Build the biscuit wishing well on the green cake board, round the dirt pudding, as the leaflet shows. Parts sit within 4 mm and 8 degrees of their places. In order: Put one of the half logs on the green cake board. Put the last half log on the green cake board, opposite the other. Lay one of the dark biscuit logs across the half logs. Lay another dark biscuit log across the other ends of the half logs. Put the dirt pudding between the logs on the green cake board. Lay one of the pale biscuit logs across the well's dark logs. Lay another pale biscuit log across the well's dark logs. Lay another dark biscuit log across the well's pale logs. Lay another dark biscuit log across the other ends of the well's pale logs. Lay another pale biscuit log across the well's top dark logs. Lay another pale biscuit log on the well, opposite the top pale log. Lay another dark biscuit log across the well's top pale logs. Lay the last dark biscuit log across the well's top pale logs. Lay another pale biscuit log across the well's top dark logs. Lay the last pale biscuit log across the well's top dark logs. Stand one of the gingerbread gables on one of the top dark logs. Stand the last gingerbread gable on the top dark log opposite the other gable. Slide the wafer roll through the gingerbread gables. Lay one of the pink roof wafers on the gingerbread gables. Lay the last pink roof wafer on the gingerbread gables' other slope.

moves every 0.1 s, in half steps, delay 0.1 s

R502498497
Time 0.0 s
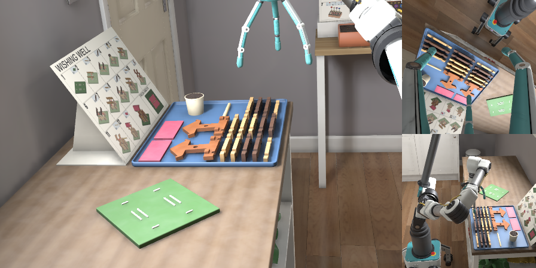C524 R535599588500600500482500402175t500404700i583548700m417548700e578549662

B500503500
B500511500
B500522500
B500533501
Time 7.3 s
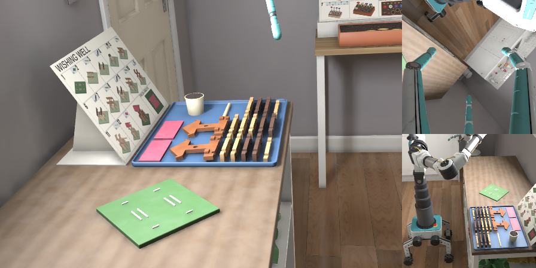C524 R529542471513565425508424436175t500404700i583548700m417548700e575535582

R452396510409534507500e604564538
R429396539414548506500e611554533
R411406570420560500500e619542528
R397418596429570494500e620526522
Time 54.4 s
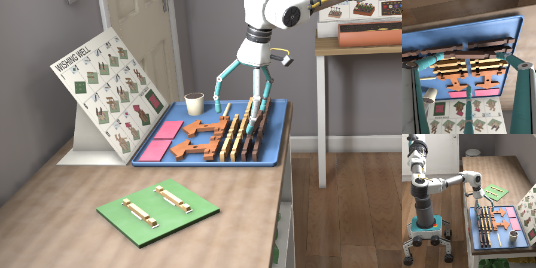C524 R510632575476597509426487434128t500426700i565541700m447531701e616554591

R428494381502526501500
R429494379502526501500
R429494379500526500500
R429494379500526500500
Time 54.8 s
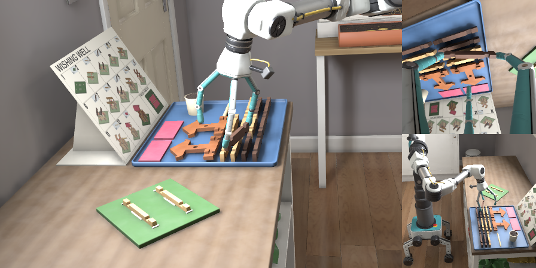C524 R498631556477597513417487446128t500426700i565541700m447530701e596566587

R429496379500526500500
R430494377502526501500
R431494378502526501500
R433494377502526501500e382526416
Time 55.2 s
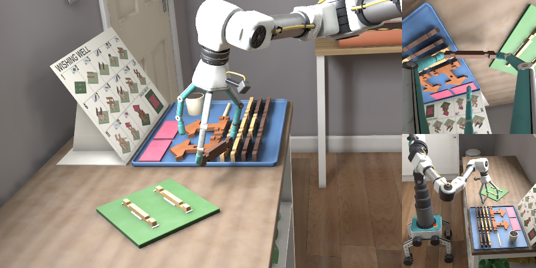C524 R486631536480597516410488459128t500426700i565541700m447531701e574576577

R433494377499526502500e386500418
R431494378499526502500i490485502e390476419
R430496380499526502500e395468415
R433502384501526503500e404478408
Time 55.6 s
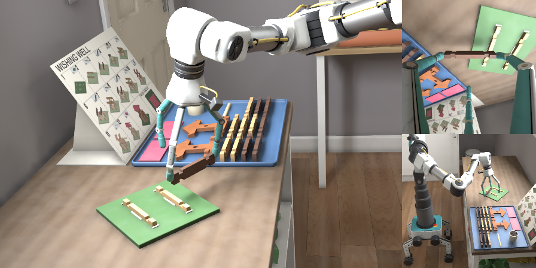C524 R474630517482597519404488473129t500426700i566540700m447531701e554578563

R442514396501522503500
R455524416501518503500
R472528446499512502500
R486524470
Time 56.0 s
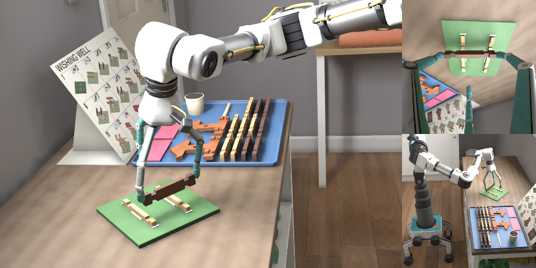C524 R464632500485596521402487486129t500426700i566540700m447531701e539576548

R496516488
hold
hold
R502498497
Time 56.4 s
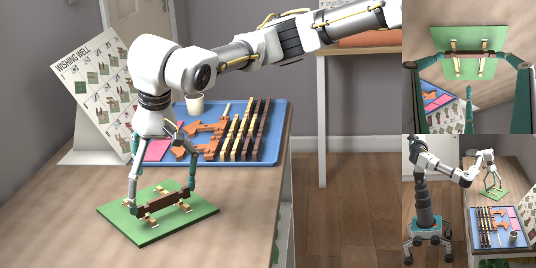C524 R462636496485597521401487489129t500426700i566540700m447531701e538578544

hold
Ri488487502
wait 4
R504500500499500497500
R506504501498502496500
R506506501
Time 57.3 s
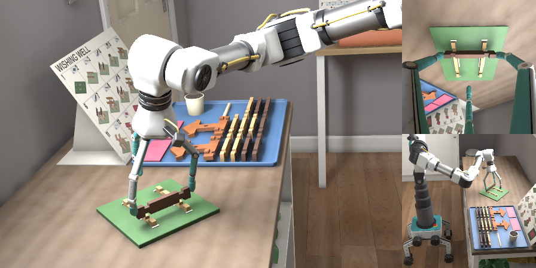C524 R462636496485597521401487489129t500426700i566540700m447531701e538578544

R504508500
R501508498
R501510498
hold
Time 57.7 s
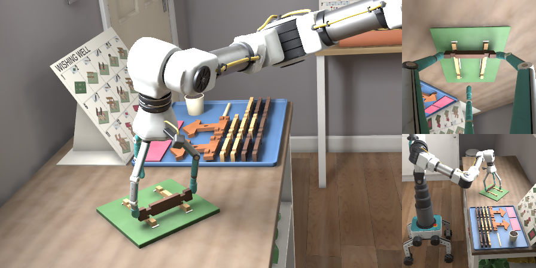C524 R463638496486597520401488490129t500426700i566540700m447531701e538579545

hold
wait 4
R504498498
hold
hold
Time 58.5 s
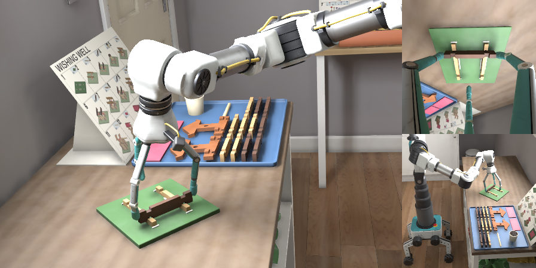C524 R463639496486597520401488490129t500426700i566540700m447531701e538579545

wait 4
R501498498
R501500498
R501502498
hold
R502502497
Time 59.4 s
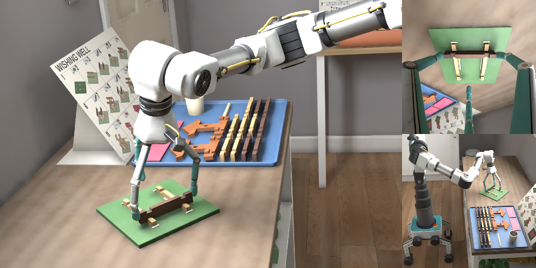C524 R463639496486597520401488490129t500426700i566540700m447531701e538579545

R502502497
hold
R501500498
hold
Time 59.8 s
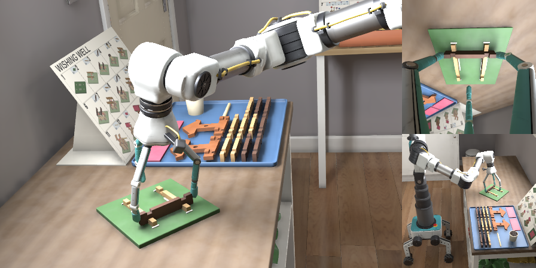C524 R463640496486597520401488490129t500426700i566540700m447531701e539580544

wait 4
R501500498
R501502498
hold
R501502498t500507500i491491501
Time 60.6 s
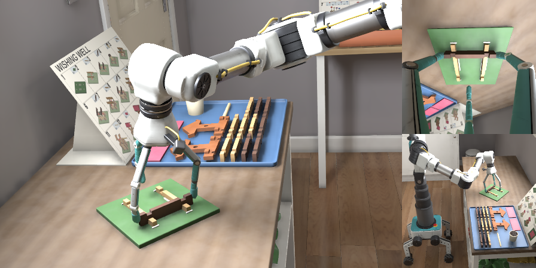C524 R463641496487597520401488490129t500426700i566540700m447531701e539580544

Rt500502500i497497500
Rt500499500i501500500
Ri502500500m499501500
Rt500499500i502500500m498501500
Rt500498500i502501500m497502500
